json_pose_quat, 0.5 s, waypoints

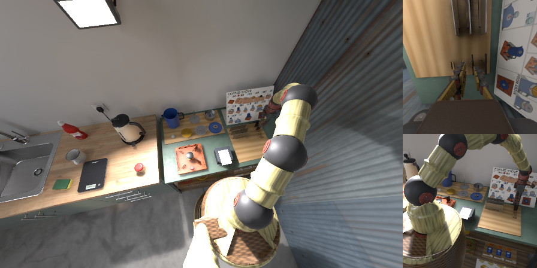R 620 -384 973, -1 1 -100, 100 8 -1, 20. Base. Camera 48 178 1896, 50 -5 -87, -11 -99 0
{"arm": {"position": [0.620, -0.384, 0.973], "rotation": [0.005, -0.677, -0.736, -0.001], "gripper": 0.020}, "base": [0.000, 0.000, 0.000]}

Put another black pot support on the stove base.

{"arm": {"position": [0.627, -0.399, 0.970], "rotation": [0.000, -0.668, -0.744, 0.000]}}
